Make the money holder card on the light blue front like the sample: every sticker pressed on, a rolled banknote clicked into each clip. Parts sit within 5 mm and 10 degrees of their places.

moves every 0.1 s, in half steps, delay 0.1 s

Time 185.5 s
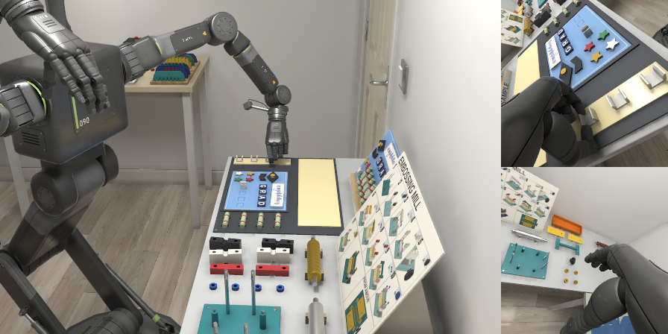C526 R428572468499600500589501455096t515488623i521606624m504606625r487607622l472604602e364588476 L514704681500600500508500600009t517472606i518440609m506456574r490460566l479461560e473596702

Lt500496499i500503498m500500498r500499499l500500498
Lt501492498i501505497m500500497r500500497
Lt501493498i501506497m500500497l501500497
Lt501494498i502508497m500500497r500500497
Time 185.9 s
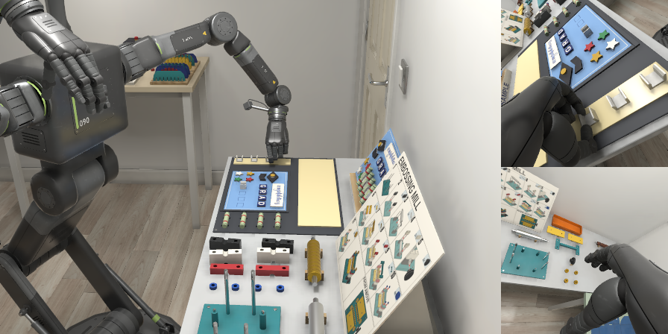C526 R428572468499600500589501455096t515488623i521606624m504606625r487607622l472604602e364588476 L514704681500600500508500600006t518469606i518440608m506456572r490460563l479461558e473596702

Lt500494498m500500497r500500497l501499497
Li501508496m500500497
Lm500500497r500500497l500500498
Lt500494497m500500497r500499497l500500498
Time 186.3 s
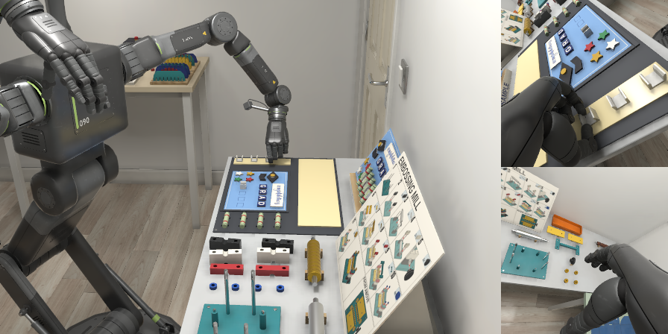C526 R428572468499600500589501455096t515488623i521606624m504606625r487607622l472604602e364588476 L514704681500600500508500600005t518469607i518440608m506456568r490460560l479460555e473596702

hold
L500496498m500500497r500499498l500499498
L500494498
L500484500
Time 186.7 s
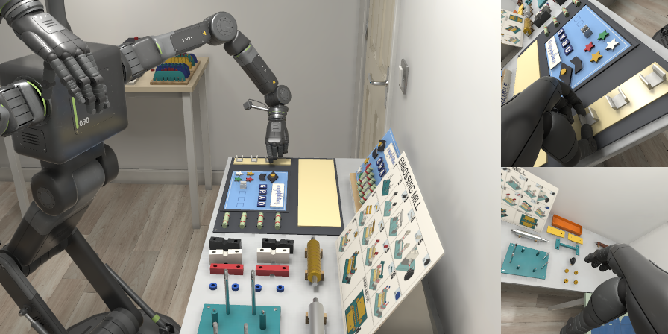C526 R428572468499600500589501455096t515488623i521606624m504606625r487607622l472604602e364588476 L514703681500600500508500600005t518468607i518440608m506456565r490459558l478459552e473596702

L498476500m500499498r500499499l500499499
L498470500500494500500
L498468500502488500500
L498462500502474500500r499499499l500500499
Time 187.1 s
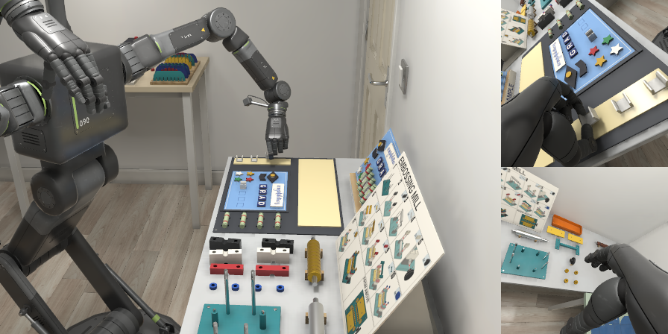C526 R428572468499600500589501455096t515488623i521606624m504606625r487607622l472604602e364588476 L514699681500600500505500600006t518468607i518440608m506455563r490458557l478458552e471593702

L498460500500464500500
L494472495500458500500
L489486491500458500500
L478496478500458502500
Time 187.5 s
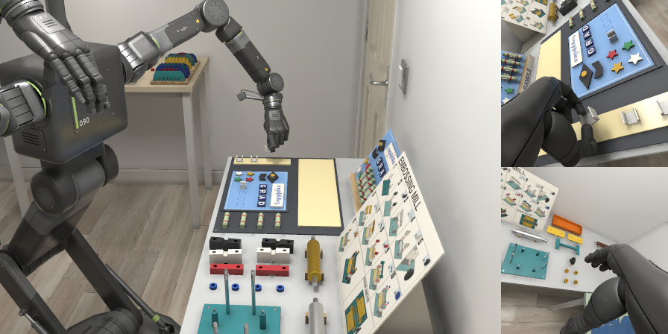C526 R428572468499600500589501455096t515488623i521606624m504606625r487607622l472604602e364588476 L513693680500600500478500598006t518468607i518440608m506455563r489458556l478459551e465584707

L469498469500458500500
L460498458500458500500
L453498449500458500500
L448498438500456500500
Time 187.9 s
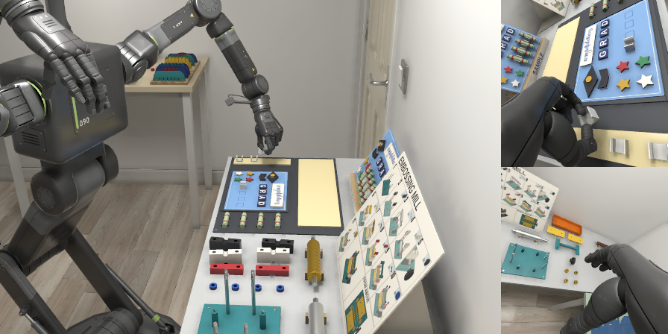C526 R428572468499600500589501455096t515488623i521606624m504606625r487607622l472604602e364588476 L507693673500600500454500589006t518468607i518440608m506455563r489458556l478459551e460581710

L447498432500456500500
L447498426500456500500
L452500423500458500500
L458500417502458500500
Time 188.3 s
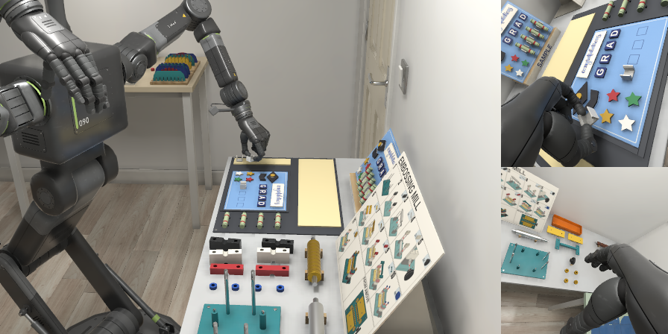C526 R428572468499600500589501455096t515488623i521606624m504606625r487607622l472604602e364588476 L497693660499600499430500571006t518468607i518440608m506455563r489458556l478459551e452585719

L468500418502458500500
L480498424502458498500
L485500428500456498500t499494496r500499500
L491504433500456500500e487698471
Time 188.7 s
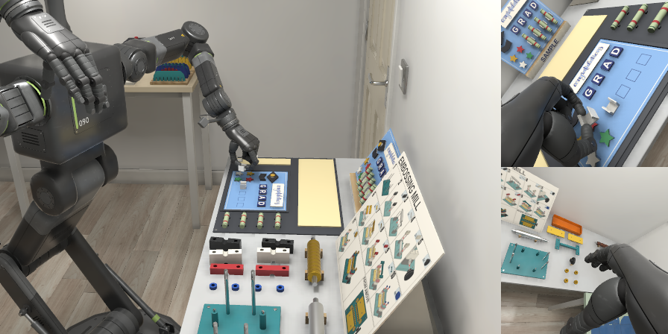C526 R428572468499600500589501455096t515488623i521606624m504606625r487607622l472604602e364588476 L491693644500600500413500549006t518468607i518440608m506455563r489457556l478459551e448609725

L494512441502456500500e496680445
L497520447502456500500e501654430
L498522458502458500500e499624428
L499522472502468500500
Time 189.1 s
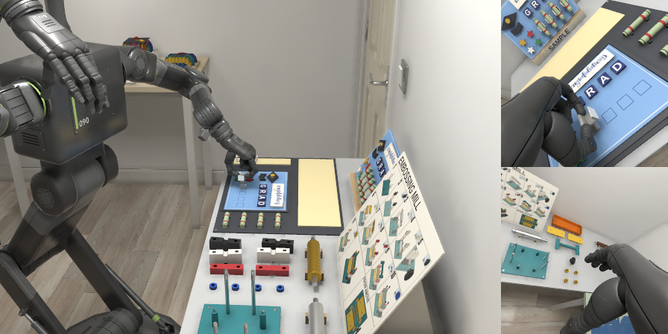C526 R427572468499600500589501455096t515488623i521606624m504606625r487607622l472604602e364588476 L490696632500600499402500521006t518468607i518440608m506455563r490457556l478459551e446645717

L500516482500478500500
L501510492
hold
L500500502
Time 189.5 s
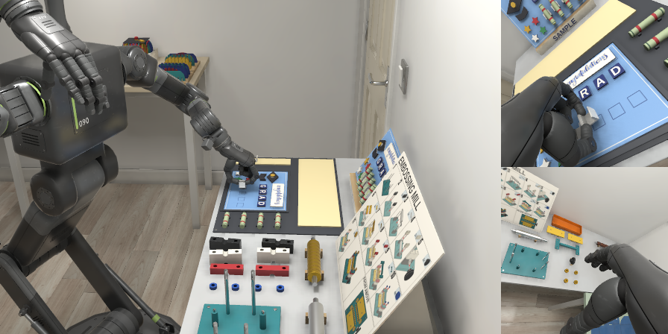C526 R427572467500600500589501455096t515488623i521606624m504606625r487607622l472604602e364588476 L490699628500600499400500508006t518468607i518440608m506455563r490457556l478459551e446657708

hold
hold
L500510500502510500500
L500520500502520500500
L500524502502518500500
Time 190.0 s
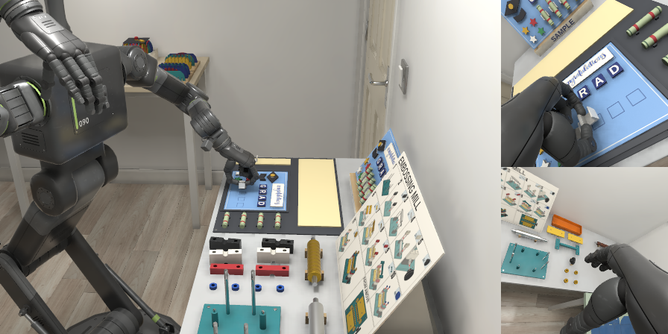C526 R427572467500600500589501455096t515488623i521606624m504606625r487607622l472604602e364588476 L490700628500600500401500514006t518468607i518440608m506455563r490457556l478459551e446656709

L500520502
L502514500
L502510500
L500510500
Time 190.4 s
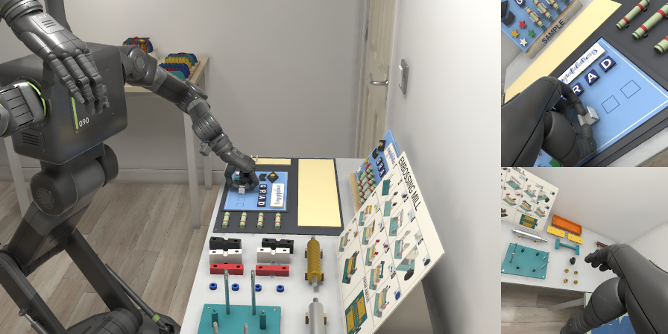C526 R427572467500600500589501455096t515488623i521606624m504606625r487607622l472604602e364588476 L490703629500600501402500518006t518468607i518440608m506455563r490457556l478459551e445656710

L500510500
L500508500
hold
hold
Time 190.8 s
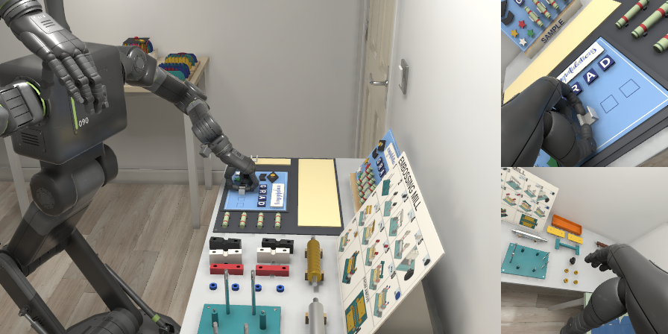C526 R427572467500600500589500455096t515488623i521606624m504606625r487607622l472604602e364588476 L490704628500600501402500518006t517468606i518439608m506455563r490457556l478459551e444656710

hold
L500504502
L502500502t499496498i501506497
Lt500499499i501502499
Lt500501500i500499500
Lt500502500
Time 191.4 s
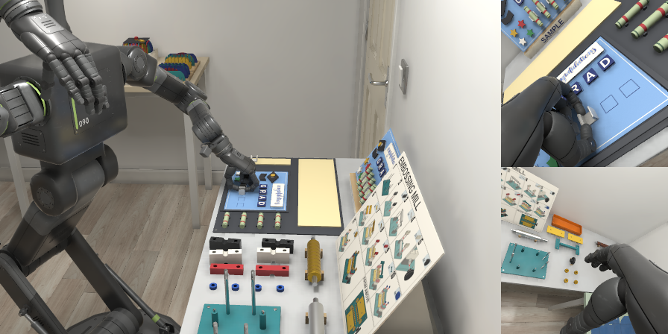C526 R427572467499600500589501455096t515488623i521606624m504606625r487607622l472604602e364588476 L490704629500600501402500518006t518468606i518439608m506455563r490457556l478459551e445656710

Lt500503501i500498500
Lt500503501i500497500
Lt499505500i499493500m500501502r500501501l500501501
Li499495500m500501505r500500503
Lt500502500m500502507r500501504l501502505
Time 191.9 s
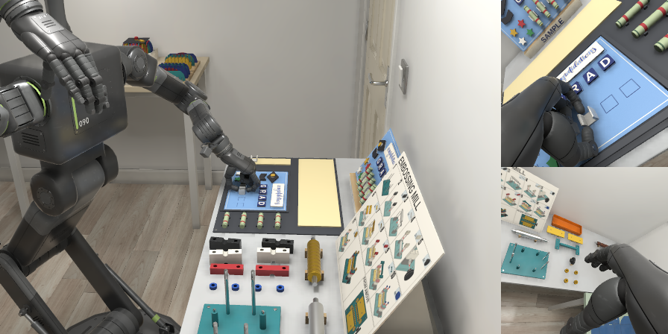C526 R428572467499600500589501455096t515488623i521606624m504606625r487607622l472604602e364588476 L490705629500600501402500518015t517474606i517433608m506456565r490457557l478459552e444656710

Lm500501507r501503505l501501504
Lm500500506r500502506
L500496500l500500502
L500492500m500500503r500499503
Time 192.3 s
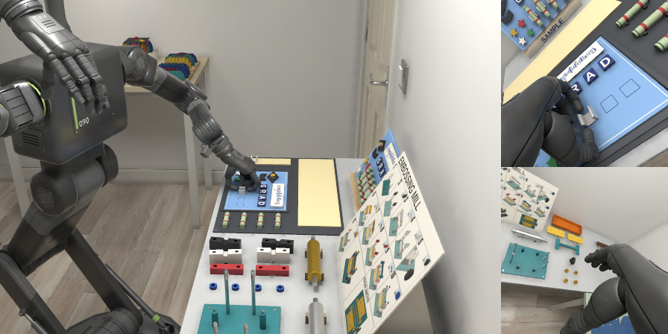C526 R427572467500600500589501455096t515488623i521606624m504606625r487607622l472604602e364588476 L490705629500600501402500518015t517474607i517432608m506457572r490460563l478460555e444656710

L500486500r500500502l500500502
L500480500
L500476502l501500502
L500474502500502500500
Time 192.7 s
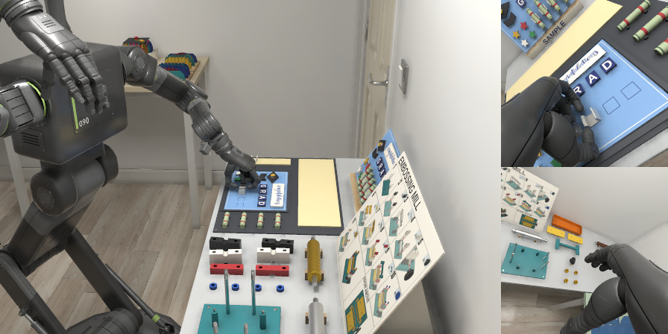C526 R427572467499600500589501455096t515488623i521606624m504606625r487607622l472604602e364588476 L490702628500600501402500518015t517474607i517432608m506457574r490460566l478460558e445656710

L501474506500508500500
L501472510500518500500l500500501
L500470518500530500500
L499470528500538500500
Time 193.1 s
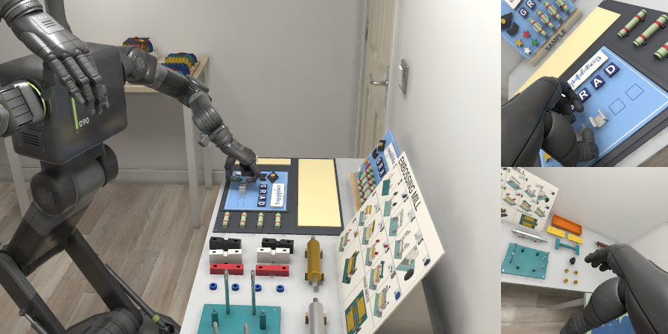C526 R428572467499600500589501455096t515488623i521606624m504606625r487607622l472604602e364588476 L490696630500600501404500528015t517474607i517432608m506457574r490460566l479461559e447648714

L500480540500542500500
L501490548500542500500
L504498557500542500500
L504498561498544502500
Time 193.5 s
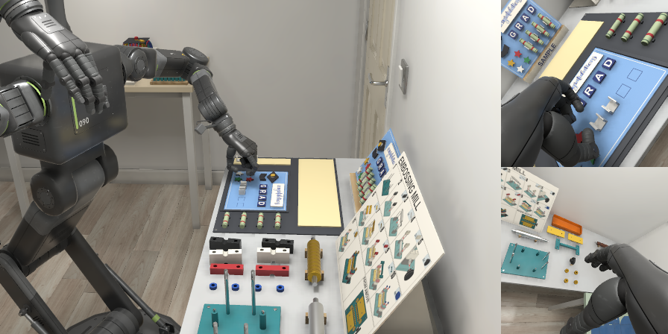C526 R427572468500600500589501455096t515488623i521606624m504606625r487607622l472604602e364588476 L490693638501600501414500551015t517474607i517432608m506457574r490460566l478461559e446630723

L505498567498544502500
L507498571498544502500
L513498574500542500500
L516498576500542500500
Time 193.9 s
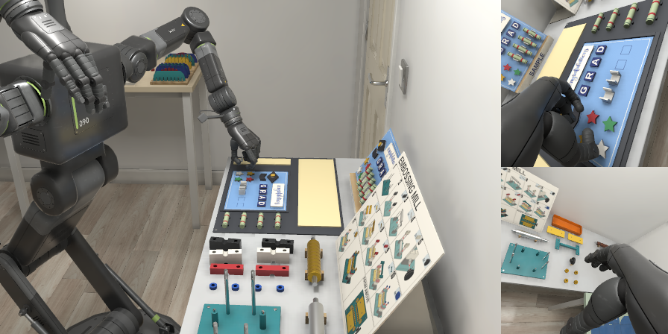C526 R427572468499600500589501455096t515488623i521606624m504606625r487607622l472604602e364588476 L492693653500600501435500576015t517474607i517432608m506457574r490460566l478461559e450592722

L520498574500542500500
L523498573498544502500
L524498565498544502500
L524500561500544502500e541480452
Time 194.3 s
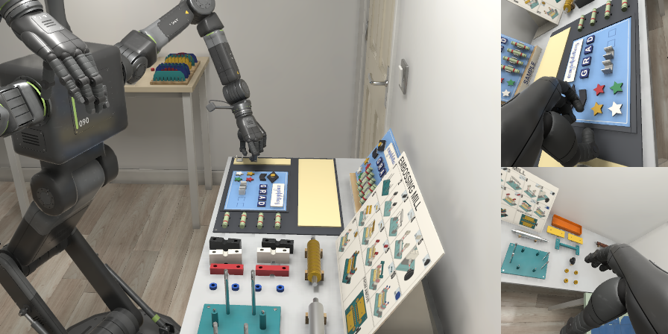C526 R427572468500600500589500455096t515488623i521606624m504606625r487607622l472604602e364588476 L495693666501600500457500590015t517474607i517432608m506457574r490460566l478461559e455579714

L521502554500544500500e538498462
L519506550500542500500
L518512542500542500500
L515516534500542500500
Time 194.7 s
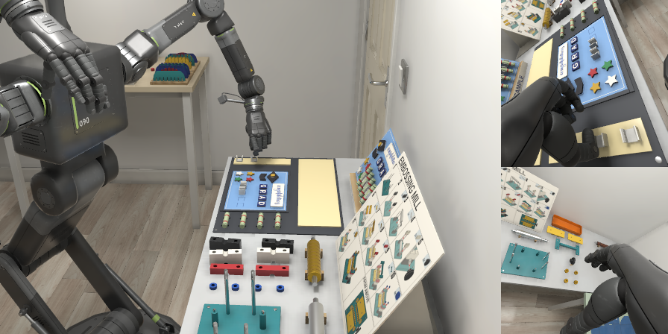C526 R428572468499600500589501455096t515488623i521606624m504606625r487607622l472604602e364588476 L500694677501600500485500599015t517474607i517432608m506457574r490460566l478461559e463578706

L510516523500536500500
L506512517500526500500
L503506508500514500500
hold
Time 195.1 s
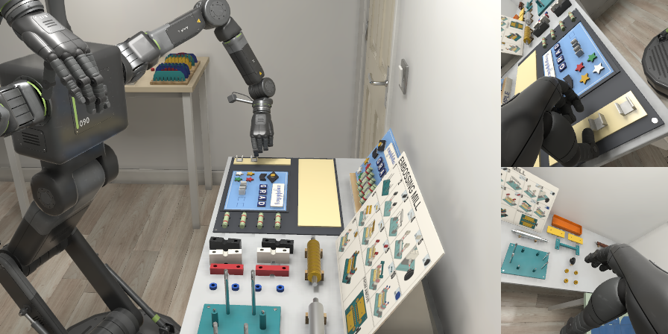C526 R428572468499600500589501455096t515488623i521606624m504606625r487607622l472604602e364588476 L502697682501600500507500600015t517474607i517432608m506457574r490460566l478461559e467583704

hold
L498506498
L498514500500498502500
L500520500
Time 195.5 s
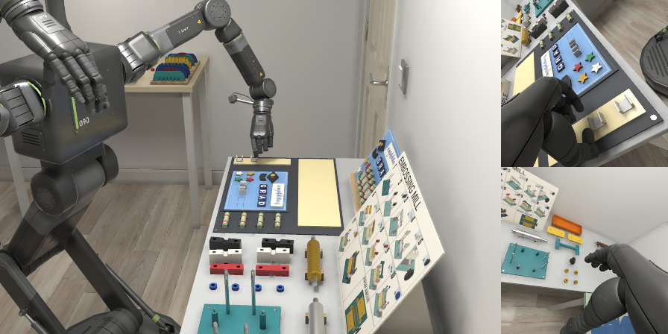C526 R428572468499600500589501455096t515488623i521606624m504606625r487607622l472604602e364588476 L502698681501600500508500600015t517474607i517432608m506457574r490460566l478461559e468584704

L500520500
L500518500
L498514500
L500508500
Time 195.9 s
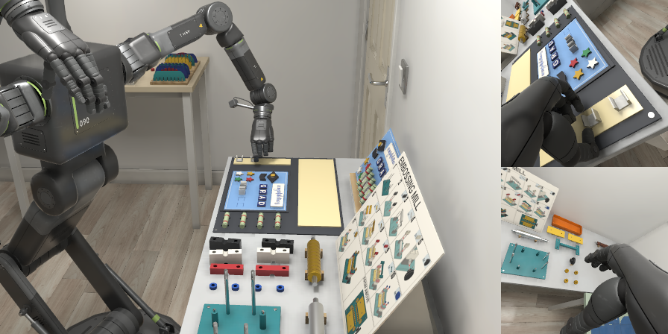C526 R428572468499600500589501455096t515488623i521606624m504606625r487607622l472604602e364588476 L502702682500600500507500600015t517474607i517432608m506457574r490460566l478461559e469588704

L500506500
hold
hold
hold
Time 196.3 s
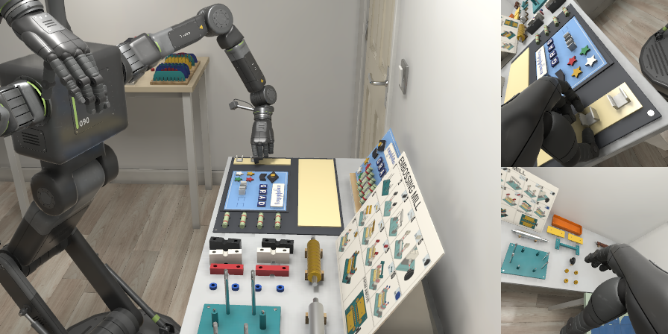C526 R428572468499600500589501455096t515488623i521606624m504606625r487607622l472604602e364588476 L502704682500600500507500600015t517474607i517432608m506457574r490460566l478461559e469590704

Lt500495500i500505500
hold
Li501505500
Li501506500
Lt500499500i501505500
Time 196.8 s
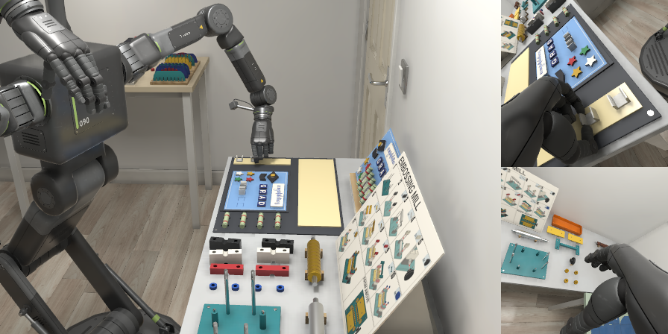C526 R428572468499600500589501455096t515488623i521606624m504606625r487607622l472604602e364588476 L502704682500600500507500600007t517470607i518438608m507457574r490460566l478461559e469590704

Lt500498499i500501499
L498498500t500501499i500502499
Lt500498498i500504497m500500498r500500499l501500499
Lt501495497i501507496m500500497r500500497l501500497
Li501507497m500500497
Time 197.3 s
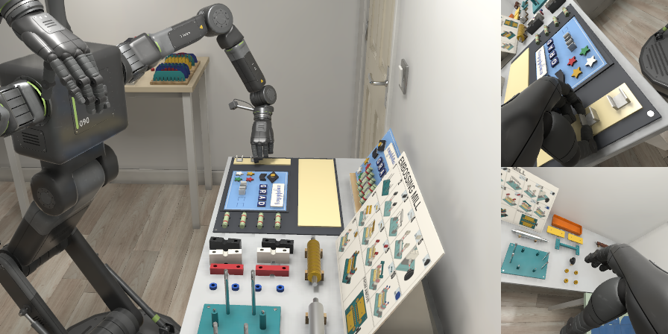C526 R428572468499600500589501455096t515488623i521606624m504606625r487607622l472604602e364588476 L502704682500600500507500600006t517469606i518440608m507457573r490460565l479461559e469589704

Lt500494497i501508497m500500497r500500497
Lt500494498m500500497r500500497l500500498
Lm500500497l500500498
Lm500500497r500500497l500499498
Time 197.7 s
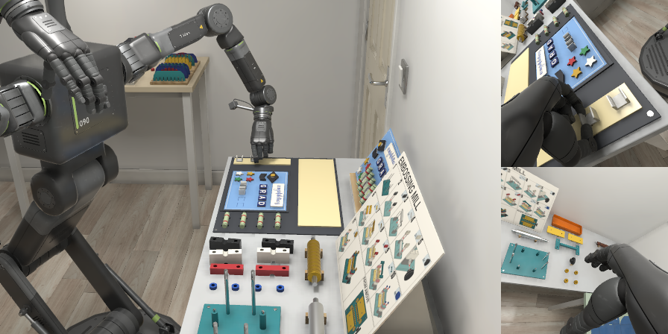C526 R428572468499600500589501455096t515488623i521606624m504606625r487607622l472604602e364588476 L502704682500600500507500600005t518468606i518440608m507457569r490460562l479460556e469589704

hold
Lm500500497r500499497l500499498
L500496500
L500492500m500500497r500499498l500499498
L500484500
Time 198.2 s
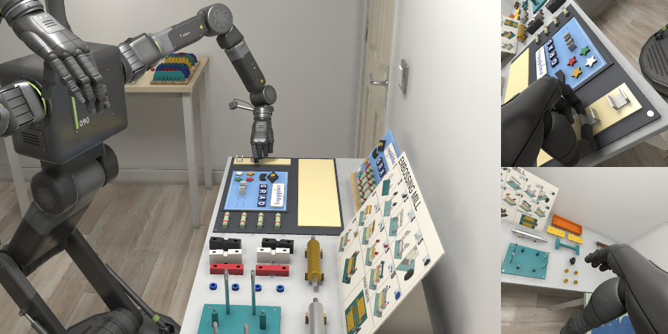C526 R428572468499600500589501455096t515488623i521606624m504606625r487607622l472604602e364588476 L502703682500600500507500600005t518468607i518440608m507457565r490459558l478459553e469589704

L498478500m500499498r500499498l500499498
L498470500500496500500
L498466500500488500500
L500462498500476500500m500499499r499498499
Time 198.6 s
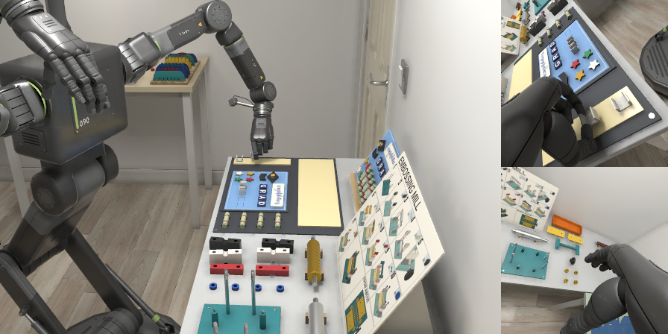C526 R428572468499600500589501455096t515488623i521606624m504606625r487607622l472604602e364588476 L502699682500600500506500600005t518468607i518440608m507456563r490458556l478458551e467584705

L500462498500464500500
L497474494502458500500
L493488487502456500500
L489496475500456500500
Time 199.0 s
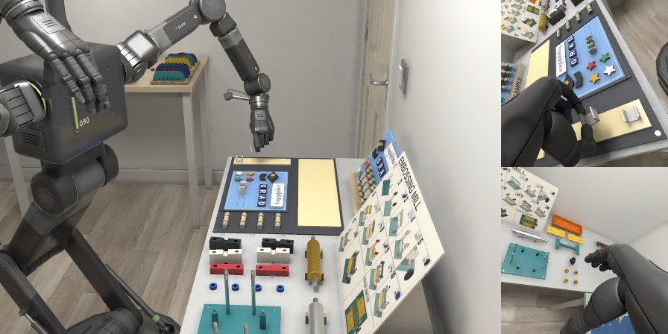C526 R428572468499600500589501455096t515488623i521606624m504606625r487607622l472604602e364588476 L502693681500600500485500599006t518468607i518440608m507455562r490457555l478458551e463579706

L486498462500458500500
L479498448500458500500
L476498437500458500500
L471498427500456500500
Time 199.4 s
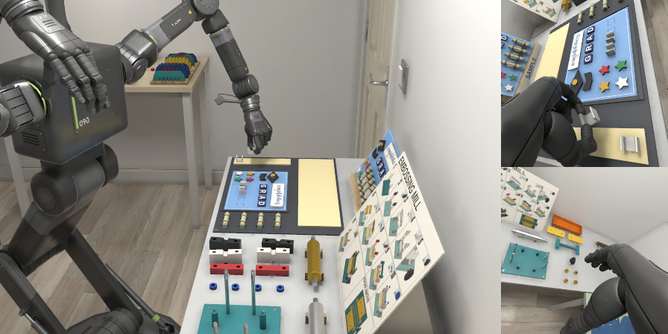C526 R428572468499600500589501455096t515488623i521606624m504606625r487607622l472604602e364588476 L498693673500600500454500589006t518468607i518440608m507455562r490457555l478458551e456578713

L472498421500456500500
L471500413500458500500
L474500405500458500500
L480498401502458498500
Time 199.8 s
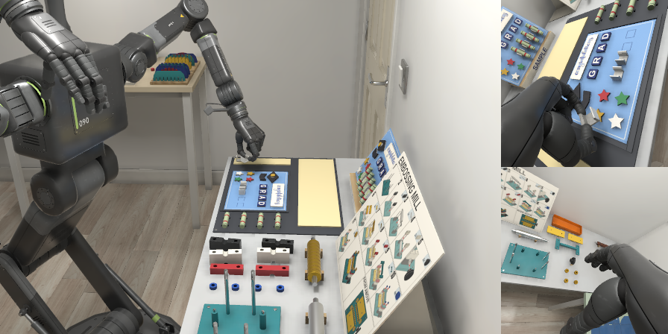C526 R427572468500600500589501455096t515488623i521606624m504606625r487607622l472604602e364588476 L493693657499600500430500572006t518468607i518440608m507455562r490457555l478458551e446596725

L486498402502458498500
L491498407502456498500
L495500413500456500500
L496504421500456500500
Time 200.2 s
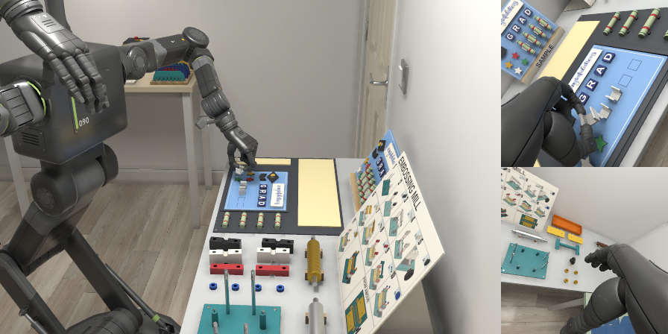C526 R427572468499600500589501455096t515488623i521606624m504606625r487607622l472604602e364588476 L490693637500600500412500548006t518468607i518440608m507455562r490457555l478458551e449627722

L497512429502458500500
L498518441502458500500
L497522451502458500500
L497522468500466500500
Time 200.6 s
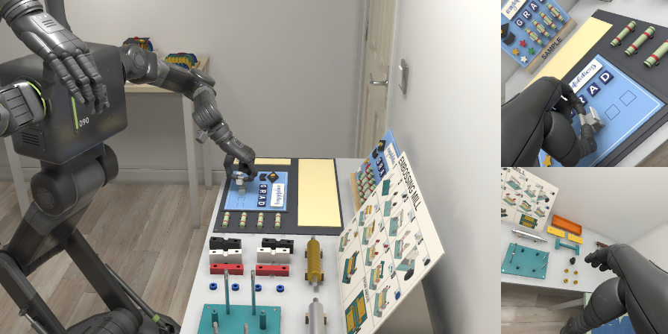C526 R428572467499600500589501455096t515488623i521606624m504606625r487607622l472604602e364588476 L489695624500600499402500521006t518468607i518440608m507455562r490457555l478458551e452653706

L500518480500478500500
L501510492
hold
hold
